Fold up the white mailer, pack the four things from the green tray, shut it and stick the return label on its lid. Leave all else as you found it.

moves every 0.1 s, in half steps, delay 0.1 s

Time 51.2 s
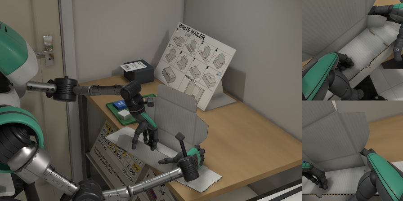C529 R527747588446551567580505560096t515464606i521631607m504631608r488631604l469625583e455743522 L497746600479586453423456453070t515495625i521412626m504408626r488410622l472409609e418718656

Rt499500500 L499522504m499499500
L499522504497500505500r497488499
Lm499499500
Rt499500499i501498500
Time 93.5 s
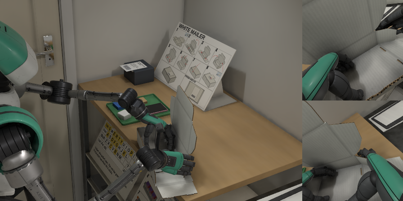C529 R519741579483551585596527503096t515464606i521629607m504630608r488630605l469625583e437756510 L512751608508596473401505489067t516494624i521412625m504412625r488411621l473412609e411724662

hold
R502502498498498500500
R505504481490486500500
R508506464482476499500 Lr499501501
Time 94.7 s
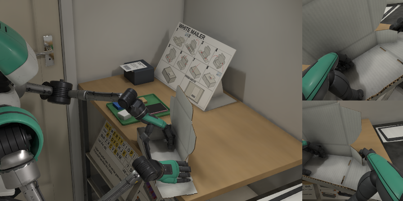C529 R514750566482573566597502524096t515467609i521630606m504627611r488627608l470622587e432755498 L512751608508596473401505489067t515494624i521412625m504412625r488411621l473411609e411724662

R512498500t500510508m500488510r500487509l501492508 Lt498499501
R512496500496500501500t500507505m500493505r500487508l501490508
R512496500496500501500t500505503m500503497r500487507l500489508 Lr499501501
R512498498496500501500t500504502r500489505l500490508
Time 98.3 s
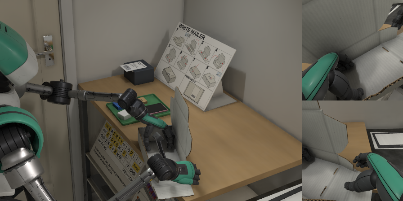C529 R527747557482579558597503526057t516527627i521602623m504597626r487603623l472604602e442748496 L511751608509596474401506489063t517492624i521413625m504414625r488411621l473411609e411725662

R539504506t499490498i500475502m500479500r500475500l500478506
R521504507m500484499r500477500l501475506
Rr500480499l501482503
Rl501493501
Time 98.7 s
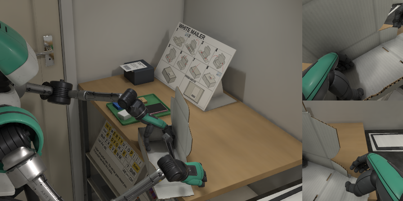C529 R534747557482579558597503526039t515521625i521575626m504575625r487579622l472580609e447746498 L512751608509596473401506489063t517492624i521413625m504414625r488411621l473411609e411725662

L500504500500500500500
Rl500499500
hold
L498504502
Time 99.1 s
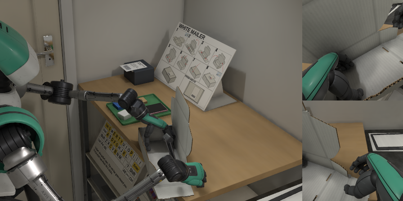C529 R534747558482579558597503526041t515519625i521575626m504575625r487576621l473578609e447746498 L512751608509596474401506489064t516493624i521413625m504413625r488412622l473411609e411725662

hold
L498506502
L496514503
R498502500500498500500t500502500i500498500m500497500r500498500l500498500 L492522503498500502500
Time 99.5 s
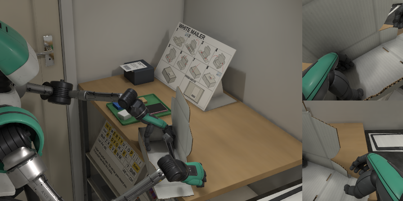C529 R534747558483579558597503526041t515519625i521575626m504575625r487576621l473578609e447746498 L512751608509596473401506489065t516493624i521413625m504413625r488412622l473411609e411725662

Rt500506499i500496499m500499500 L494524503
R500502502t500508498i500496499m500499499
R503504516t500503499i500499500m500501500r500501500l500501500 L496522503
R503502528t500495500i500505500m500504500r500504500l500504500
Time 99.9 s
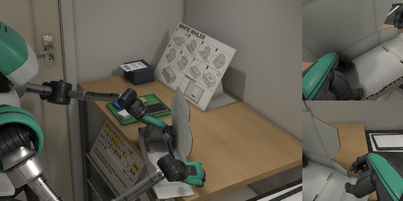C529 R533747558482579558596503526032t515525623i521571625m504574625r487574621l473576609e447746498 L511751608509596473401506489063t517491624i521413625m504413625r488410621l473411609e411725662

R498502535t500490501i500507500m500505500r500505500l500505500
R493502534t500491501i500506500m500504500
R490504534
R485504531
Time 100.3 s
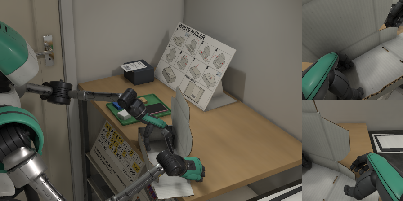C529 R532747566482579558596503526048t515516624i521578625m504578625r487579621l473581609e448746502 L511751608508596473401506490063t517491624i521413625m504413625r488410621l473411609e411725662

R471506521
R460504513
R458504517
R462504529
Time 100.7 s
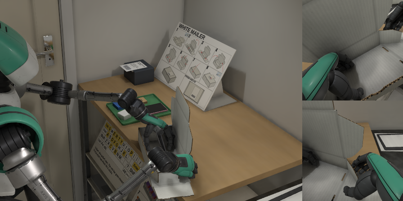C529 R525747569483580558597502526050t515515624i520582625m504579625r487579621l473581609e443749501 L511751608508596473401506489063t517491624i521413625m504413625r488410621l473411609e411725662

R470504541498498500500i501496500
R478504548493498497500i501495500
R485502553488500492500
R490500548486500490500
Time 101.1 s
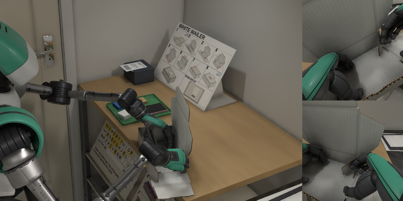C529 R520747579485583554597500526048t515515625i521576625m504579625r487579621l473581609e443751504 L511751608508596473401506489063t517491624i521413625m504413625r488410621l473411609e411725662

R497502529491500493500
R501502508
R508502487501498504500i500502500
R513500467501498506500
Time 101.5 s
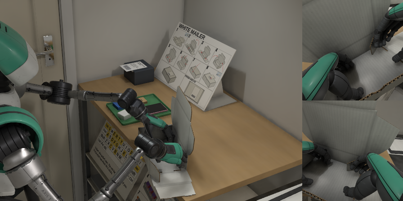C529 R520747581487585551597499526048t515515625i521577625m504578625r487579621l473581609e444750505 L511751608509596473401506489063t518491624i521413625m504412625r488410621l473411609e411725662

R519498444503500506500
R523500429505500505500i500502500
R522502423507500505500
R515504422509500505500
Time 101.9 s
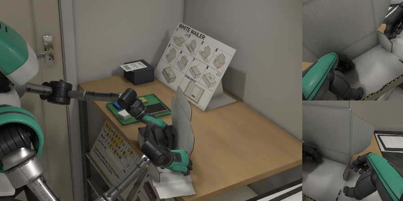C529 R524746567484582554597502526049t515515625i521579625m504579625r487579621l473581609e443749499 L511751608509596473401506489063t518491624i521413625m504412625r488410621l473411609e411725662

R496504428509500503500
R475506437506500501500
R451508464i500499500
R439508496
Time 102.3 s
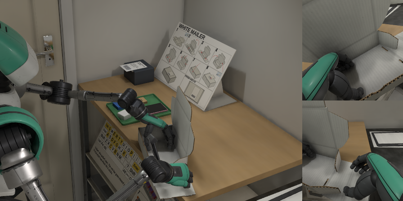C529 R519747554483579558597502526049t515515625i521579625m504579625r487579621l473581609e435750491 L511751608509596473401506489063t518491624i521413625m504413625r488410621l473411609e411725662

R453508536
R480506560
R509506551
R527504528
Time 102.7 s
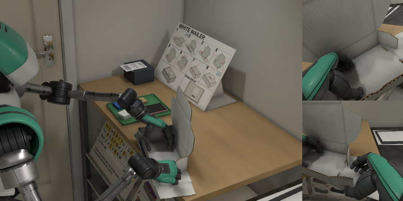C529 R513747563483580558597502526049t515515625i521578625m504579625r487579621l473581609e434752494 L511751608509596473401506489063t518490624i521413625m504413625r488410621l473411609e411725662

R534504519
R530504521
R527504526t500501500
R521504529
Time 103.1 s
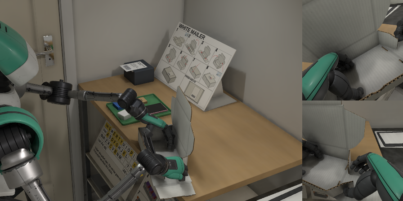C529 R519748566482580558597502526050t515513625i521578625m504579625r487579621l473581609e438751496 L511751608509596473401506489063t518491624i521413625m504413625r488410621l473411609e411725662

R512502520
Rt500503499
hold
Rt501503500
hold
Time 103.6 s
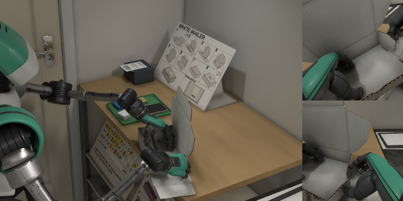C529 R521748570483580558597502526049t514515624i521578625m504579625r487579621l473581609e441750499 L511751608509596473401506489063t518491624i521413625m504413625r488410621l473411609e411725662

Rt502502500
R502504502t502502500
Rt502502500
hold
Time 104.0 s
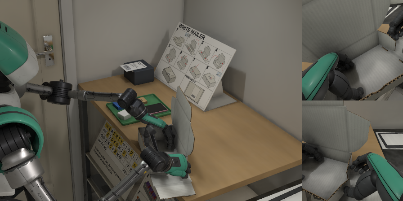C529 R521748570483580558597502526048t515515624i521578625m504579625r487579621l473581609e441750499 L511751608509596473401506489063t518491624i521413625m504413625r488410621l473411609e411725662

hold
R498502511500504500500
R493502517498510500500
R491502520498512500500
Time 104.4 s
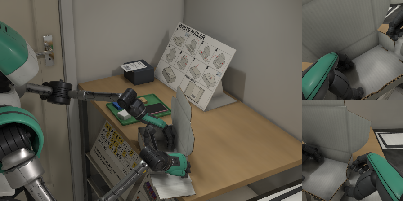C529 R521748571484580558597502524047t515516624i521578625m504579625r487579621l473581609e441751499 L511751608509596473401506489063t518491624i521413625m504413625r488410621l473411609e411725662

R489502520498512500500i500501500
R486502523496512499500t501499500
R482502527496512499500
R480502528496512501500t501497500
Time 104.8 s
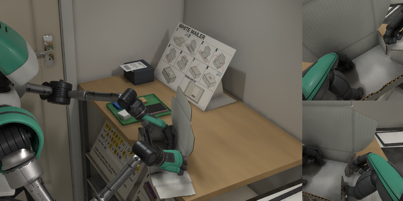C529 R518747576491581557599502513046t515517624i521579625m504579625r487579621l473581609e439753502 L511751608509596473401506489063t518491624i521413625m504413625r488410621l473411609e411725662

R482500523496508501500
R496478501496492501500t501497501
R512454474496476499500t502496501r500501500l500501500
R518454450489470498500m500501500
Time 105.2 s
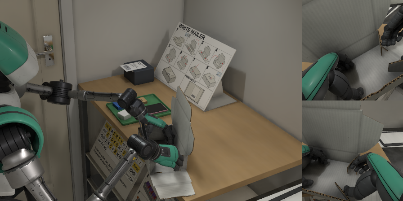C529 R517742576488583554598502518049t516515625i521579625m504579625r487579621l473581609e443750502 L511751608509596473401506489063t518491624i521413625m504413625r488410621l473411609e411725662

R514470437483470495500t500498500
R509486434474466488500t499500499e523466466
R501498435469458483500
R496504440464454482500t499501500
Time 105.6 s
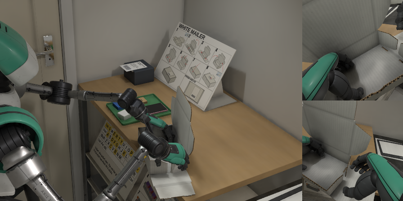C529 R519738561483592535590500544050t516514624i521579625m504580625r487580621l473582609e448743494 L511751608509596473401506489063t518491624i521413625m504413625r488410621l473411609e411725662

R495506444464456482500
R495508456471462485500
R495508470480472489500
R498506486489486494500
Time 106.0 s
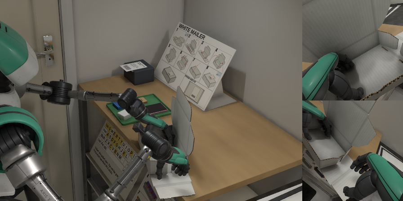C529 R518739550487599512575502566050t515514625i521579625m504580625r487580621l473582609e449738488 L511751608509596473401506489063t518491624i521413625m504413625r488410621l473411609e411725662

R499504496
hold
hold
R496506499494492491500 L496526501
R489508496486482480500
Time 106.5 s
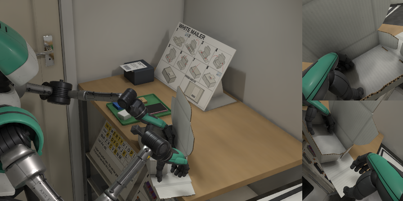C529 R517739549489599508573503568050t515514625i521579625m504580625r487580621l473582609e449736487 L511751608509596473401506489063t518491624i521413625m504413625r488410621l473411609e411725662

R482510491476470467500 L496528501
R475514486468462457500
R469520483470458452500
R466524481472456452500
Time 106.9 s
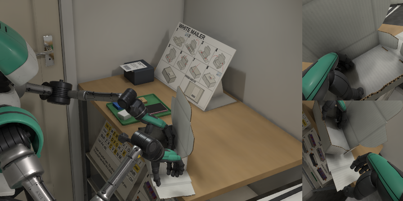C529 R514741546517598490554499584050t515514625i521579625m504580625r487580621l473582609e441736477 L511751608509596473401506489063t518491624i521413625m504413625r488410621l473411609e411725662

R460526480475456449500
R454532479479456449500e392522459
R445542477483454450500e364532474
R445554475488456451500
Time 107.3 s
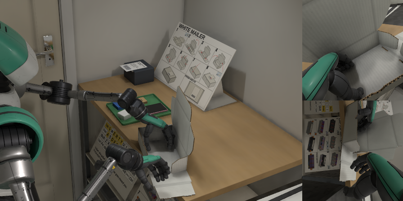C529 R506746541557581488521499598050t515514625i521579625m504580625r487580621l473582609e417740468 L511751608509596473401506489063t518491624i521413625m504413625r488410621l473411609e410725662

R458574481491464459500
R472594489494472466500
R488604500498484476500
R504602510499492484500e471508511
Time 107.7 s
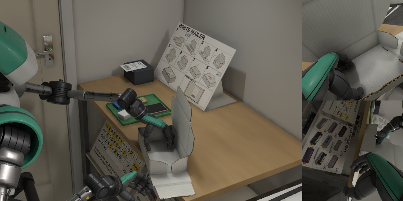C529 R498759538578563502497501600050t515514625i521579625m504580625r487580621l473582609e396740467 L511751608509596473401506489062t518490624i521413625m504412625r488410621l473411609e410725662

R526582532500496488500
R543552550500498490500
R543500550501498492500
R533452539
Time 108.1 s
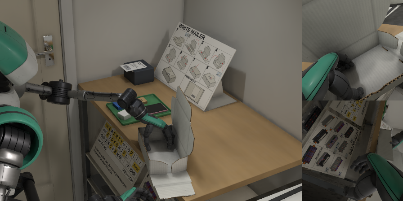C529 R503775544584553505493502600050t515514625i521579625m504580625r487580621l473582609e396745472 L511751608509596473401506489063t518490624i521413625m504412625r488410621l473411609e410725662

R518436523500496500500e534508508
R508438511502492502500e531494491
R507438507505490505500e537482482
R510442509510488512500l497501500e545478480
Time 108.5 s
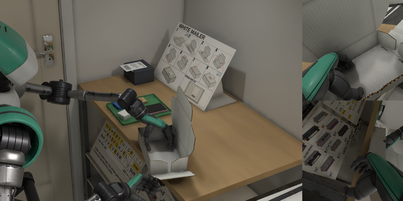C529 R507762550585553509489501599050t515514625i521579625m504580625r487580621l475581609e406747473 L511751609509596473401506489062t518490624i521413625m504412625r488410621l473411609e411725662

R520444509515490516500l496501500e555480487
R530448507515492520500l499501500e560484494
R538454508517496519500
R540456511519498515500r500501500l501500500
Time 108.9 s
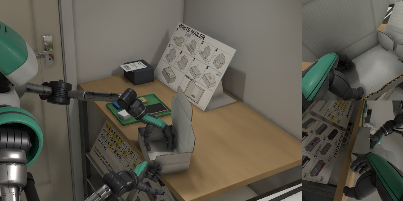C529 R510751552578560519483491598050t515514625i521579625m504579625r488579621l472582609e414744471 L511751609509596473401506489062t518490624i521413625m504412625r488410621l473411609e411725662

R538460518516500511500
R534464523514502510500
R521480517509502507500
R507494507
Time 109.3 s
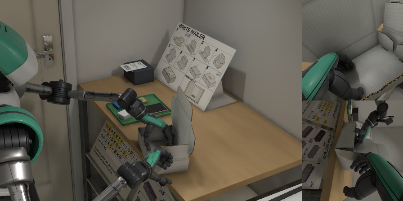C529 R519741556572564527485476596050t515514625i521579625m504579625r488580621l473582609e427742474 L511751609509596473401506489062t518490624i521413625m504412625r488410621l473411609e410725662

Rm500501501
hold
R503504504
R506498513504498501500
R510490525507496505500
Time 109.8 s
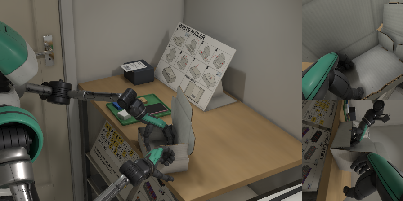C529 R519741557571564528485475596050t515514625i521579625m504580626r488580621l473582609e427742475 L511751609509596473401506489062t518490624i521413625m504412625r488410621l473411609e410725662

R515482538510496509500m500500499
R517480550512494510500
R512486559510490511500
R506496562508490509500
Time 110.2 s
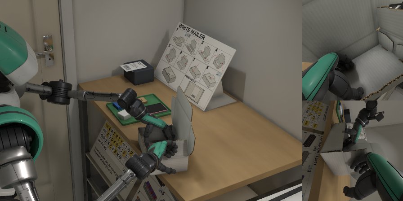C529 R521736566566566536483467593049t515514625i521578625m504579625r488580621l473582609e436742480 L511751609509596473401506489062t518490624i521413625m504412625r488410621l473411609e410725662

R502514562505494505500
R500532559499498504500i501508501
R503544542489496508500i501509501
R508548521480494512500i501506501
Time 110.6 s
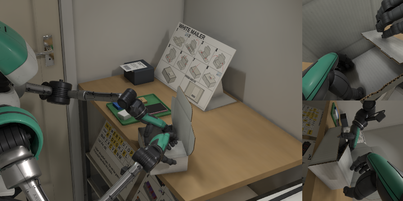C529 R521739578561569539481465592050t515514625i521579625m504580625r488580621l473582609e441743487 L511751608509596473401506489062t518490624i521413625m504412625r488410621l473411609e410725662

R510548511474494515500
R512546508474494515500t500503500i500502500m500498500r500497500l500496500
R511530502483496507500t500505500m500495501r500495500l500494500
R509516494492498499500t500505500i500501500r500495500
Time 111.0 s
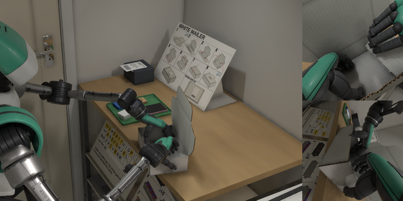C529 R523748580553579530479478595052t515515625i521584626m504579625r488579621l473581609e447741490 L511751609509596473401506489062t518490624i521413625m504412625r488410621l473411609e410725662

R511510490495500497500t500505500m499500500r500495500l500494500
R512508490497500496500t500504500m500500499r500495500l500495500
R513506492497500496500t500504500i500501500r500495500l500495500
R511506492497500496500t500504500r500495500l500495500
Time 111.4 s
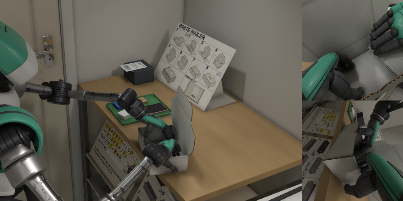C529 R524750578554580527478482596047t515521625i521586626m503579626r488572621l473573609e448740490 L511751609509596473401506489062t518490624i521413625m504412625r488410621l473411609e410725662

R507506493t500504500i500501500m500499500r500498500l500495500
R505506495500500498500t500505500m500499500r500501500l500495500
R504504497501500496500t500505500m500499500r500500499l500495500
R504502497t500505500i500501500m500499500r500499500l500495500
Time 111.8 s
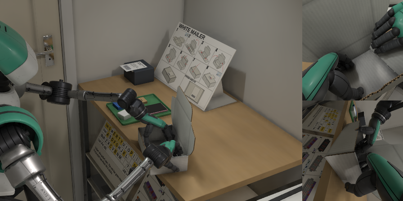C529 R525750577555579527477484596043t515526625i521588626m504580626r488572622l473567609e448739489 L511751609509596473401506489062t519490624i521413625m504412625r488410621l473411609e410725662

R504502497500502498500t500505500r500499500l500495500
R504502497500502498500t500504500r500499500l500495500
R502504498502502498500t500504500m500499500r500499500l500495500
R502504498501502496500t500504500i500501500l500495500
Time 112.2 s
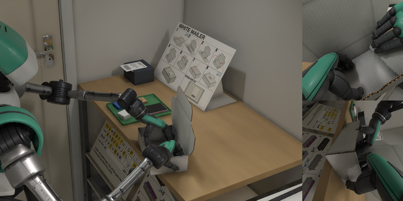C529 R526750577557577527477484596039t515532625i521589626m504581626r487573622l473561609e447740489 L511751609509596473401506489062t519490624i521413625m504412625r488410621l473411609e410725662

Rt499504500r500499500l500495500
R504502497502500498500t499504500l500501500
R504502497502500498500t500506498i500497500m500497499r500507499l499518501
R502502498502502498500t502520492i500488500m500492498l500526500
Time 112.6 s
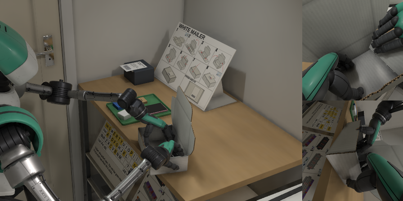C529 R526749576560575527477484596036t515536625i521591625m504582626r487573622l472558609e446740488 L511751609509596473401506489062t519490624i521413625m504412625r488410621l473411609e410725662

R502502500500502498500t504531484i499480499m500488497
R500502500500500498500t504530484i499481499m500488497
R499500504501500496500t504527485i500488499r500497500l501501500
R497496507t504525485m500493498r500496500
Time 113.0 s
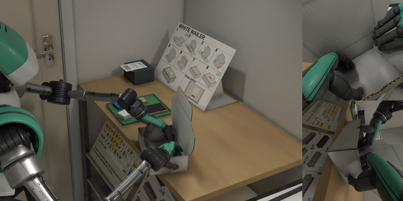C529 R526750575561575526478484596016t516545621i520577625m504575624r487580621l472582609e445740487 L512751608509596473401506489063t518491624i521413625m504413625r488410621l473411609e410725662

R497496507502500498500t504529484i500488498m501489498r500495500
R497496507501500496500t504529485r500495500
Rr500495500
R497496507502500500500t504529484
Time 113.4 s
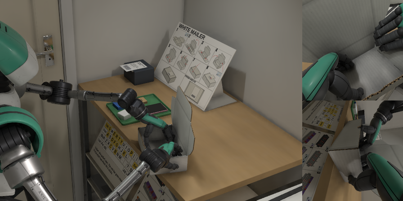C529 R526750575563573526477485596015t516545622i521577625m504574625r487574621l473581610e445740486 L511751609509596473401506489063t518491624i521413625m504413625r488410621l473411609e410725662

Rm500489497r500502500
Rr500503500
Rr500502500
R499496506t503529483r500497500
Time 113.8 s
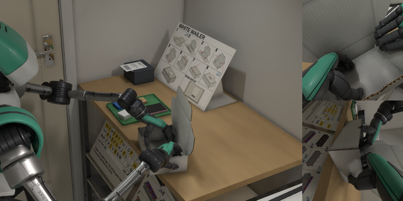C529 R526750575563573526478484596015t516545622i521577625m504574625r487575621l473581610e444740486 L511751609509596473401506489063t518491624i521413625m504413625r488410621l473411609e410725662

R499496504r500495499
R498496502r500498500
R498496502t503530483i500487497m500488497r500498500
R500496500
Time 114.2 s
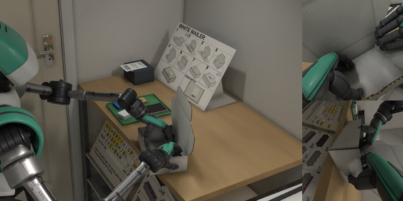C529 R526750574563573527477484596014t516546622i521576625m504574625r487573621l473581610e444740486 L511751609509596473401506489063t518491624i521413625m504413625r488410621l473411609e410725662

R500494500t503529484i499486497m500487497r501497499
Ri499486497
hold
hold
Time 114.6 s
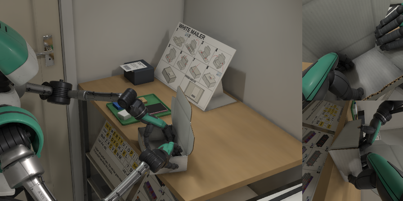C529 R526749574563573527477484596014t517546623i521577625m504574625r488573621l473581610e444740486 L511751609509596473401506489063t518491624i521413625m504413625r488410621l473411609e410725662

hold
Rm500487496r500496499
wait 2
R502500498509502503500
R502502498517502503500
R502504498521502505500t502528484r500495499
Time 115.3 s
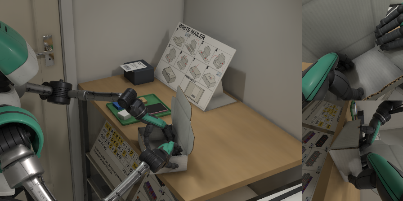C529 R526749574562573530478480595014t516547623i521576625m504575625r488573621l473581610e443741486 L511751609509596473401506489063t518491624i521413625m504413625r488410621l473411609e410725662

R501502496521502505500
R501502496521502505500
R503502495521502505500
R503504495521502505500
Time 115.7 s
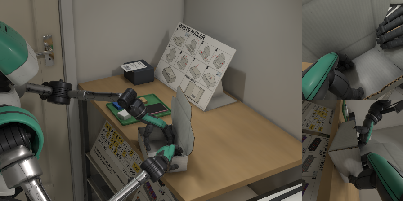C529 R526750574560570538478468592014t515547622i521576625m504575626r488575622l473581610e440744486 L511751609509596473401506489063t518491624i521413625m504413625r488410621l473411609e410725662

R503502495521502503500t504527486i500488498m500485495
R503500495514502502500
hold
hold
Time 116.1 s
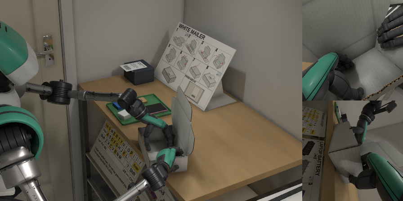C529 R526750574558567546479457588014t514547623i521575625m505576626r488578622l473581610e437747488 L511751609509596473401506489063t518491624i521413625m504413625r488410621l473411609e410725662

hold
Rt506526485m500484494r500491497
hold
hold
R500504500500500500500
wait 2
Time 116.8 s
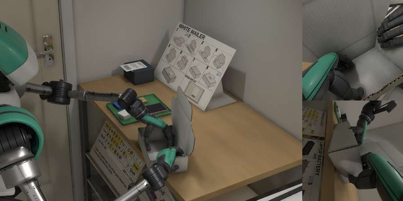C529 R526750574559567546479458588014t514547622i522575625m505576626r488578621l473581610e438747488 L511751608509596473401506489063t518491624i521413625m504413625r488410621l473411609e411725662

Rt506525486r500492498
R500504500500500500500
hold
hold
R500504500
